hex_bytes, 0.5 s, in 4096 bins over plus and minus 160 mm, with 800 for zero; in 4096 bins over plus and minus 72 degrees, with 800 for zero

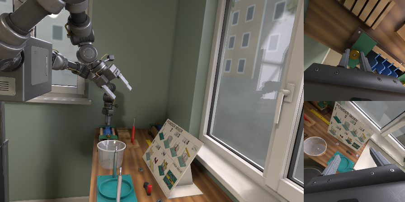R -126 118 868, 65 70 28, 74 -50 -46, 90. L -313 467 1543, 0 100 0, 59 0 -81, 29. Base. Camera 580, 2 16 99, 100 -10 0

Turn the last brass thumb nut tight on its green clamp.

8008008008008008002EC8027FA8037FE806E5BCA1800800800
